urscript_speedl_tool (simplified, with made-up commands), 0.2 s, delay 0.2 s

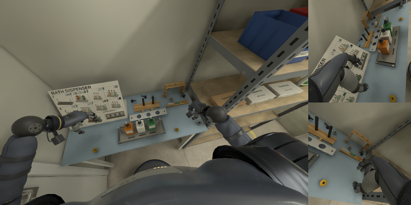R 239 570 311, 1 100 1, -5 -1 100, 39, tips 15 21 124, 23 75 125, 6 76 125, -10 40 66, -21 39 59. L -351 524 214, 0 100 0, -52 0 -85, 62, tips 15 -8 125, 24 -85 125, 6 -85 125, -10 -40 66, -21 -39 60. Base. Camera 739, 0 82 58, 100 0 0

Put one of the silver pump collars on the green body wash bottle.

right: speedl(in_tool([-0.169, 0.049, 0.123, 0.05, 0.01, 1.10]), a=5)
right: rq_move(138)
right: set_thumb([0.000, 0.000, 0.000])
right: set_index([0.000, 0.000, 0.000])
right: set_middle([0.000, 0.000, 0.000])
right: set_ring([0.000, 0.000, 0.000])
right: set_little([0.000, 0.000, 0.000])
left: speedl(in_tool([0.000, 0.000, 0.000, 0.00, 0.00, 0.00]), a=5)
left: rq_move(92)
left: set_thumb([0.000, 0.000, 0.000])
left: set_index([0.000, 0.000, 0.000])
left: set_middle([0.000, 0.000, 0.000])
left: set_ring([0.000, 0.000, 0.000])
left: set_little([0.000, 0.000, 0.000])
set_base([0.000, 0.000, 0.00])
